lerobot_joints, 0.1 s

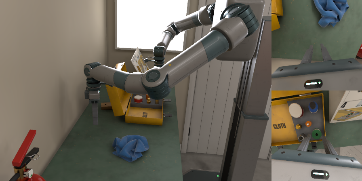R joints 60 53 -99 125 55 -74 93, 410 -256 100, -1 0 -100, -26 -97 0, 54. L joints 53 27 -56 69 -128 93 48, 700 260 116, -2 4 -100, -27 96 5, 35. Torso joints 903. Base. Camera 391 1325 738, 10 -92 -38, -99 -12 3
{"right_j1.pos": 59.5, "right_j2.pos": 53.2, "right_j3.pos": -99.1, "right_j4.pos": 124.9, "right_j5.pos": 54.9, "right_j6.pos": -74.4, "right_j7.pos": 93.2, "right_grip.pos": 42, "left_j1.pos": 52.7, "left_j2.pos": 26.6, "left_j3.pos": -55.6, "left_j4.pos": 69.4, "left_j5.pos": -127.6, "left_j6.pos": 92.9, "left_j7.pos": 47.8, "left_grip.pos": 27, "t1.pos": 903.0, "forward.pos": 0.0, "left.pos": 0.0, "turn_left.pos": 0.0}

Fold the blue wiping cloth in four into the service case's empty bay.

{"right_j1.pos": 59.3, "right_j2.pos": 53.6, "right_j3.pos": -99.2, "right_j4.pos": 126.0, "right_j5.pos": 54.0, "right_j6.pos": -74.7, "right_j7.pos": 94.0, "right_grip.pos": 42, "left_j1.pos": 52.2, "left_j2.pos": 27.4, "left_j3.pos": -55.4, "left_j4.pos": 71.6, "left_j5.pos": -127.6, "left_j6.pos": 93.4, "left_j7.pos": 48.8, "left_grip.pos": 27, "t1.pos": 902.9, "forward.pos": -36.0, "left.pos": 0.0, "turn_left.pos": 0.1}
